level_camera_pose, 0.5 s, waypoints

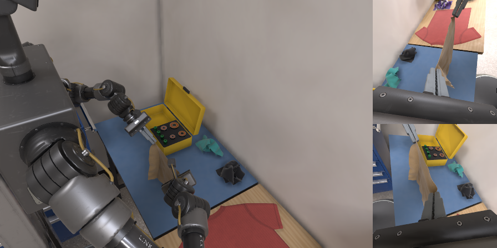R -5 810 640, -2 62 79, 86 -39 33, 2. L -119 810 834, 67 64 -37, -70 38 -60, 2. Base. Camera 1072, 2 65 76, 100 -3 0
R499703410498562579586461533002 L470703458567564463430538440002 B500500500

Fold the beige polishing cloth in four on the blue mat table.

R499703410498562579586461533006 L470703458567564463430538440000
